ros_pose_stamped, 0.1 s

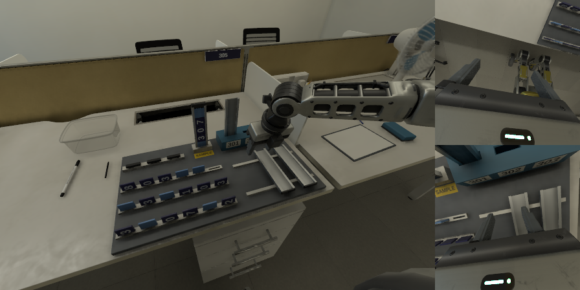R 466 -278 76, 29 0 -96, 0 -100 0, 57. L 279 320 303, 0 0 -100, 0 -100 0, 110. Base. Head -18 42. Camera 119 -26 460, 71 -23 -67, -31 -95 0
right_pose: {position: {x: 0.4661, y: -0.2776, z: 0.0760}, orientation: {x: -0.989, y: -0.001, z: -0.145, w: 0.002}}
right_gripper: {position: 0.0575}
left_pose: {position: {x: 0.2795, y: 0.3203, z: 0.3033}, orientation: {x: -1.000, y: 0.000, z: 0.000, w: 0.000}}
left_gripper: {position: 0.1100}
base: {forward: 0.0000, left: 0.0000, turn_left: 0.000}
head: {pan: -0.313, tilt: 0.734}

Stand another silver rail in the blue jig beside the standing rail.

right_pose: {position: {x: 0.4507, y: -0.2869, z: 0.0709}, orientation: {x: -0.998, y: -0.001, z: -0.059, w: 0.002}}
left_pose: {position: {x: 0.2793, y: 0.3204, z: 0.3033}, orientation: {x: -1.000, y: 0.000, z: 0.000, w: 0.000}}
base: {forward: 0.0000, left: 0.0001, turn_left: 0.000}
